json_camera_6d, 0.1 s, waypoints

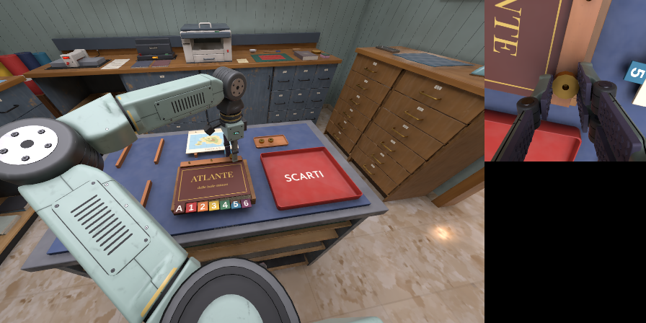R -34 -26 589, 0 71 71, -39 -65 65, 24. Base. Camera 1350, 0 -71 -71
{"arm": {"position": [-0.034, -0.026, 0.589], "rotation": [-0.922, 0.275, -0.274, -0.388, -0.650, 0.653], "gripper": 0.024}, "base": [0.000, 0.000, 0.000]}

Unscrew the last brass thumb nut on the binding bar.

{"arm": {"position": [-0.034, -0.026, 0.589], "rotation": [-0.921, 0.277, -0.276, -0.390, -0.650, 0.652], "gripper": 0.015}, "base": [0.001, 0.000, -0.001]}
